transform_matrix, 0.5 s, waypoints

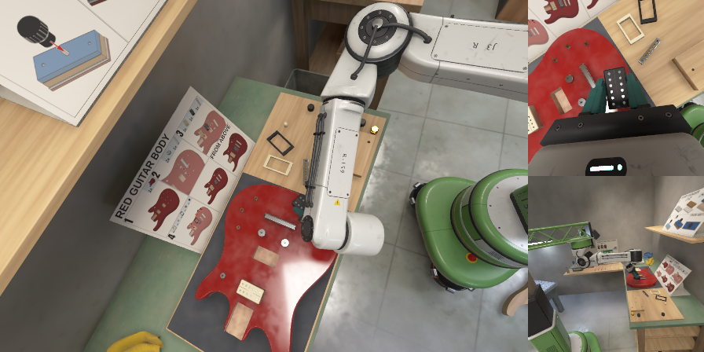R 803 -15 998, 37 -49 -79, -79 -61 0, 37. Base. Camera 804 160 1678, 13 -37 -92, -98 8 -18
matrix: 0.485 -0.790 0.375 0.803 -0.623 -0.613 -0.486 -0.015 0.614 0.002 -0.790 0.998; gripper: 0.037
base: 0.000 0.000 0.000

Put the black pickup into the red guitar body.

matrix: 0.675 -0.516 0.527 0.925 -0.410 -0.856 -0.313 0.085 0.613 -0.004 -0.790 0.988; gripper: 0.000
